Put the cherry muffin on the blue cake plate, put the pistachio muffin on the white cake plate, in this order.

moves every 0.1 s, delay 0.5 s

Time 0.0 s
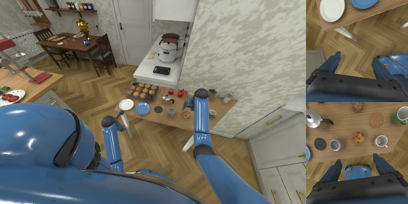C550 R574663370503598521597503475094e563633283 L435685349498593538574526438094e459652253

hold
R501503502502500499500
R502508504505501498500
R503514506509502497500
R504517509513502496500
R504518510515503495500
R504517510516503494491
R505516510517503494500
R505516510517503494500
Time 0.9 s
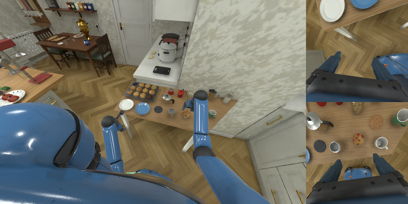C550 R574665371505596526596502474094e563634281 L435685349498593538574526438094e459652253

R505517509517503494500
R505517509517503494500
R505517509516503494500
R505517509515503494500
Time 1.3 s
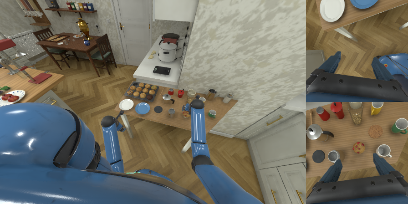C550 R576673376514587546595501470094e561640272 L435685349498593538574526438094e459652253

R504517508512502495500
R503517507507501498500
R502512505
hold
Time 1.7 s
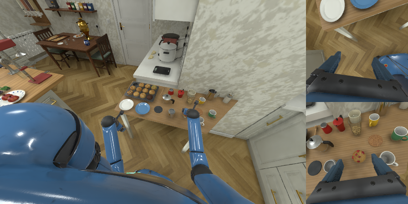C550 R579680380524572566594500466085e559645263 L435685349498593538574526438094e459652253

hold
hold
R500501500
R501509503
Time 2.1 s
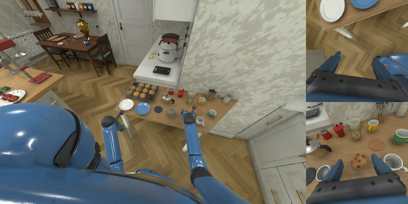C550 R580688383529560574593500464085e558647260 L435685349498593538574526438094e459652253

R503519508500499499500
R505527512
R506529515
R505525513
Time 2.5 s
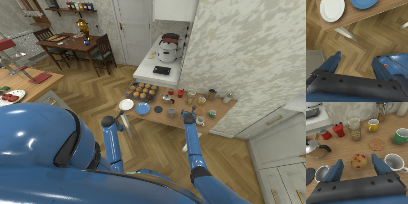C550 R580688384529560574593500464085e558646260 L435685349498593538574526438094e459652253

R503518510500500500497
R502514508
R502511507
R502506504
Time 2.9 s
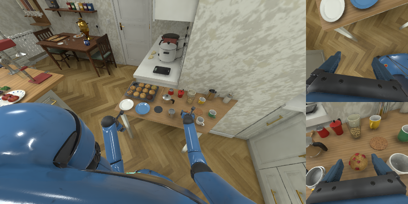C550 R582698388529560575593499464085e559644265 L435685349498593538574526438094e459652253

R501502501
R500500500500500500497
hold
R499499499500500500497
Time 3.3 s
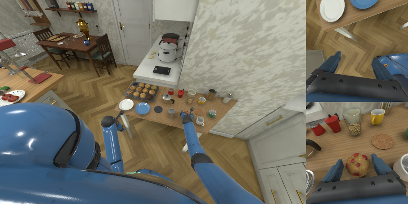C550 R583706392529560575593499464085e560639274 L435685349498593538574526438094e459652253

hold
R500500500500500500497
hold
R500500500500500500497
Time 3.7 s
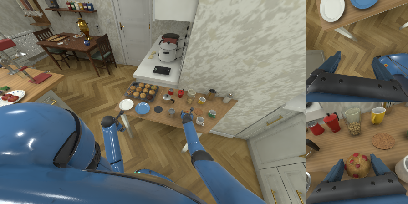C550 R584707393529560575593500464079e560637277 L435685349498593538574526438094e459652253

hold
R500499500500500500497
R500499500
hold
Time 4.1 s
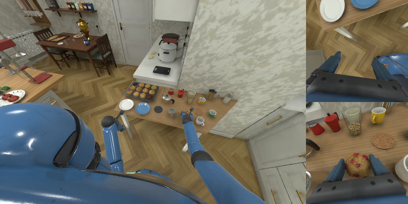C550 R584707393529560575593500464073e560637277 L435685349498593538574526438094e459652253

R500500500500500500497
hold
hold
R500499499500500500497
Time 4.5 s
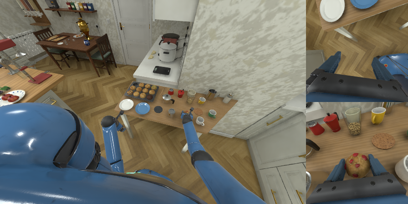C550 R584707393529560575593499464068e560637277 L435685349498593538574526438094e459652253

hold
hold
R500499500500500500497
hold
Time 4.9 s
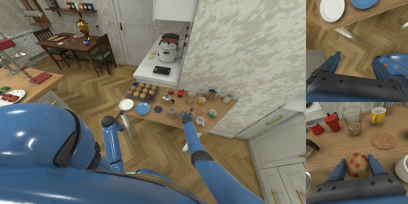C550 R584707393529560575593500464065e560637277 L435685349498593538574526438094e459652253

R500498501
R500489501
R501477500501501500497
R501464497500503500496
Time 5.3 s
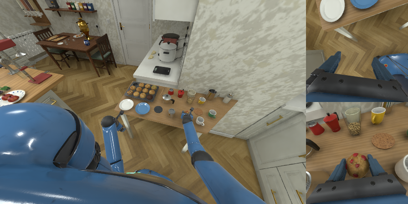C550 R584707393529560574593499464062e560638277 L435685349498593538574526438094e459652253

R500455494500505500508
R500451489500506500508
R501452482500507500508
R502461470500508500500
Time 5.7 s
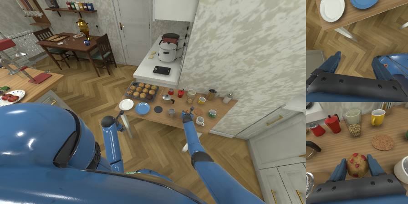C550 R584704393529560575593500464060e560638276 L435685349498593538574526438094e459652253

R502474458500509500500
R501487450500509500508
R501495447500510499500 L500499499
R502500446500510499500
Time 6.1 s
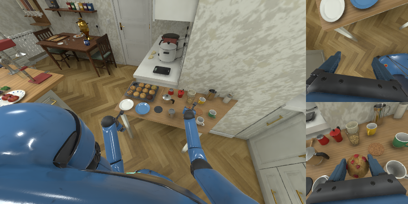C550 R584684389534560572590500457062e559643268 L435685349498593538574526438094e459652253

R502501445500510500500
R502501445500511500500
R501500445500511500500
R501500445500511500500
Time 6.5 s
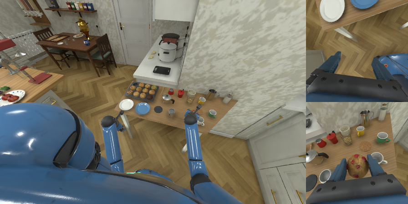C550 R584674370543560567584500446061e557649254 L435685349498593538574526438094e459652253

R502501445500511499508
R501501445500511499500
R501501445500511500500
R502501447500511500500
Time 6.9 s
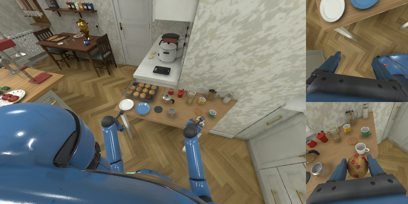C550 R585674346552560560575500434060e556653235 L435685349498593538574526438094e459652253

R502500451500510500500
R501500462499508500500
R501501474499506499500
R501501487
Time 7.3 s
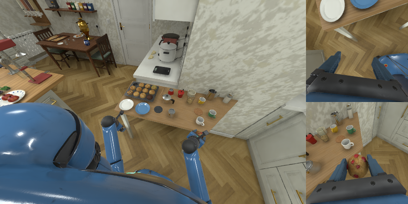C550 R585674322561560551564500423060e557652216 L435685349498593538574526438094e459652253

R500500496500501500500
hold
hold
hold
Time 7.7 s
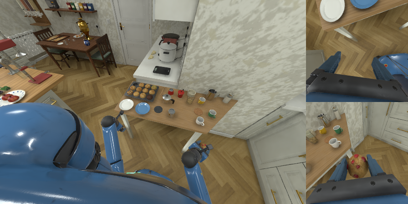C550 R585674304567560543554500416059e560649202 L435685349498593538574526438094e459652254

B502504501
B507510504
B512517507
B516523510
B520530513
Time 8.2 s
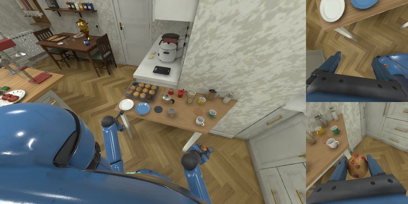C550 R585674301568560542552500415059e561649199 L435685349498593538574526438094e459652253

B525536516
B528541517
B531546519
B533550521
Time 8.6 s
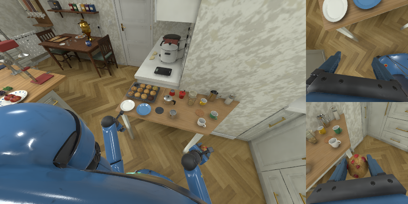C549 R585674302568560542552501415059e560649201 L435684350498592538574527438094e458652255

B535553523
B537555523
B538557524
B539558525
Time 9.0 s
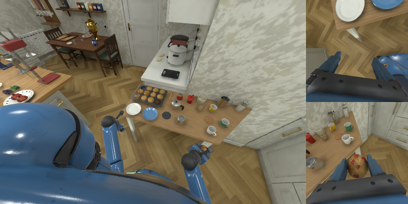C550 R585674302568560542552500415059e561649200 L435685349498593538574527438094e459652254

B538557524
B538556523
B536554523
B534552522
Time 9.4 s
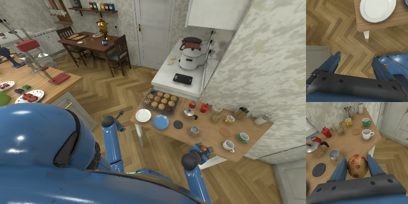C550 R585674302568560542552500415059e561649199 L435685349498593538574526438094e459652253

B532548520
B529543518
B526538517
B522532514
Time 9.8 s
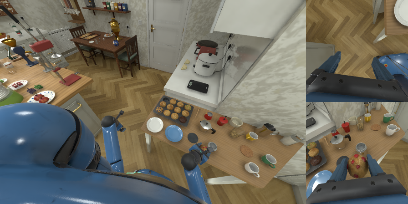C550 R585674301568560542552500415059e561649199 L435685349498593537574526438094e459652253

B518526511
B514520509
B510514506
hold
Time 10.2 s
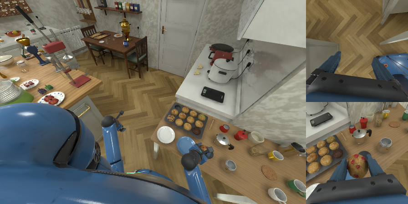C550 R585674301568560541552500415059e562649198 L435685349499593537574526438094e460652252

hold
hold
hold
hold
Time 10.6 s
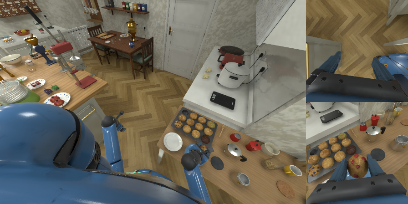C550 R585674301568560542552500415059e562649199 L435685349499593537574526438094e459652253

hold
R499509501
R500520500
R502530498
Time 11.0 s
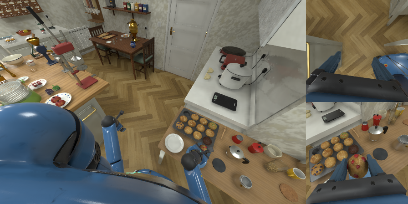C550 R585674302568560542552500415059e561649199 L435685349498593538574526438094e459652253

R503537498
R502540498
R501539499
R500531500
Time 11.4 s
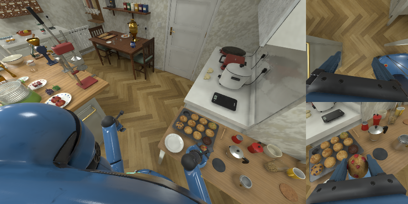C550 R585675301568560542552500415059e561648199 L435685349498593538574526438094e459652253

R499523500
R499516499
R500511499
R500505500
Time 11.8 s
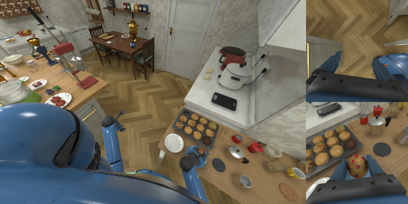C550 R586691301568560542552500415059e561648199 L435685349498593538574526438094e459652254

R500501500
hold
hold
R500500500500500500526
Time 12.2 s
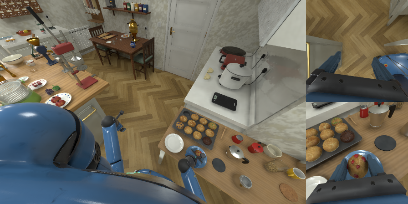C550 R586703301568560542552500415059e561649200 L435685349498593538574526438094e459652253

hold
hold
hold
hold
R500500500
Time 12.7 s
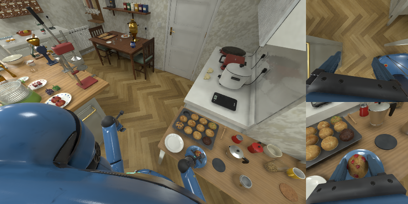C550 R586704301568560542552500415059e561649200 L435685349498593538574526438094e459652253

hold
hold
R499494500
R498483499
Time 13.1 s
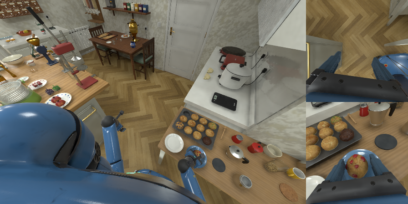C550 R586704301568560542552500415081e561649200 L435685349498593538574526438094e459652253

R497472498
R497463497
R497463497
R497471498
R498482499
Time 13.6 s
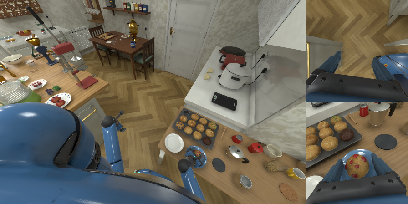C550 R586703301568560542552500415085e561649200 L435685349498593538574526438094e459652253

hold
hold
hold
R500499500
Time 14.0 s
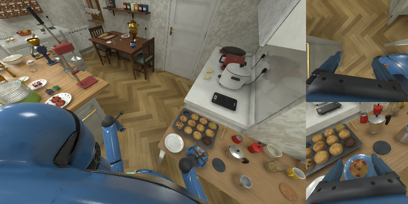C550 R585689300568560542552500415085e562648197 L435685349498593538574526438094e459652253

R503499504500501500500
R509500512500503500500
R516501522499505501500
R523501530499506502500
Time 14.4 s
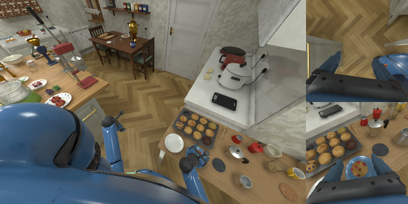C550 R584684299568560542552500415085e563648197 L435685349498593538574526438094e459652253

R528501536499507501500
R529501538499508501500
R529500539500508502500
R530500539500508502500
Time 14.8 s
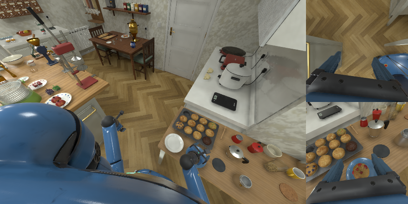C550 R587684303569560539550500413085e561649200 L435685349498593538574526438094e459652254

R530501539499508502500
R529501539499507502500
R529500539500506502500
R529500539500506502500
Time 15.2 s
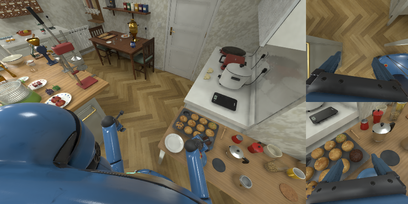C550 R599685319572562531540500408085e556653218 L435685349498593538574526438094e459652253

R528501539500505502500
R527501537500504502500
R522500531
R515499523500501500500
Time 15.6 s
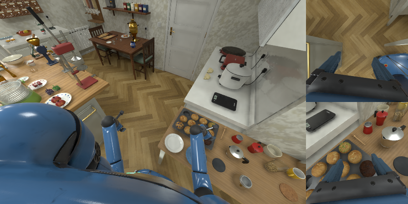C550 R612685336573565522529500404085e558652241 L435685349498593538574526438094e459652253

R509500513
hold
R500499500
hold
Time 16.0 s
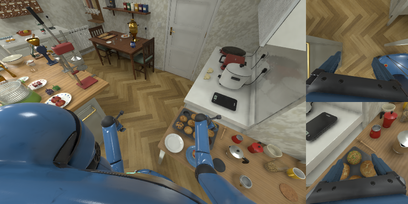C550 R625686352572567516522500402085e564645263 L435685349498593538574526438094e459652253

hold
R503510501
R506520501500499500500
R510527501
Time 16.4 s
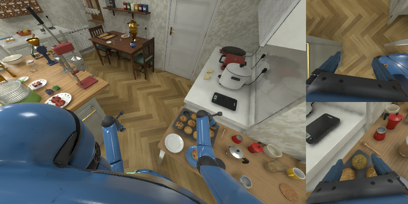C550 R628686357573567515521500402085e567641271 L435685349498593538574526438094e459652253

R512530502
R511525502
R508517502500500500497
R507514502
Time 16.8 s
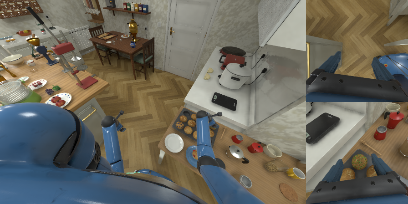C550 R629689358573567516521500402085e567640271 L435685349498593538574526438094e459652253

R506512501500500500496
R503506500
R501502500500500500497
hold
